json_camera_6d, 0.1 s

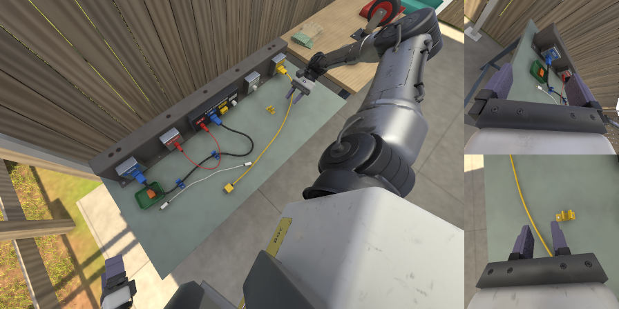R 293 -274 762, -52 71 47, -69 -68 26, 33. L -361 343 464, -52 -68 52, 49 -74 -46, 94. Base. Head -57 69. Camera 717, 0 -36 -93
{"right": {"position": [0.293, -0.274, 0.762], "rotation": [-0.501, 0.187, -0.845, -0.690, -0.676, 0.259], "gripper": 0.033}, "left": {"position": [-0.361, 0.343, 0.464], "rotation": [-0.694, -0.015, -0.720, 0.495, -0.736, -0.462], "gripper": 0.094}, "base": [0.000, 0.000, 0.000], "head": [-0.999, 1.200]}

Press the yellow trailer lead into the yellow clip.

{"right": {"position": [0.292, -0.247, 0.767], "rotation": [-0.414, 0.258, -0.873, -0.800, -0.560, 0.214], "gripper": 0.033}, "left": {"position": [-0.361, 0.343, 0.464], "rotation": [-0.694, -0.015, -0.720, 0.495, -0.736, -0.462], "gripper": 0.094}, "base": [0.000, 0.000, 0.001], "head": [-0.996, 1.200]}
